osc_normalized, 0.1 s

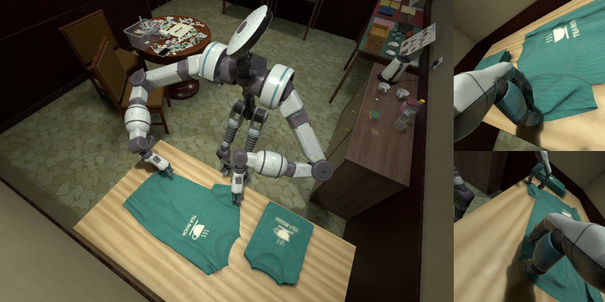R 595 -242 824, -1 -1 -100, 1 100 -1, 46, tips 21 25 153, 30 91 155, 6 92 154. L 499 212 824, -1 1 -100, -85 -53 0, 67, tips 22 -14 154, 30 -102 155, 6 -101 155. Base. Camera 985 370 2012, -51 -24 -83, -49 87 5

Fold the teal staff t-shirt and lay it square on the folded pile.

[0.000, 0.000, -0.008, 0.000, 0.000, 0.000, 0.22, 0.000, 0.000, 0.000, 0.000, 0.000, 0.000, 0.000, 0.000, 0.000, -0.001, 0.000, -0.008, 0.000, 0.000, 0.000, -0.12, 0.000, 0.000, 0.000, 0.000, 0.000, 0.000, 0.000, 0.000, 0.000, 0.000, 0.000, 0.000]
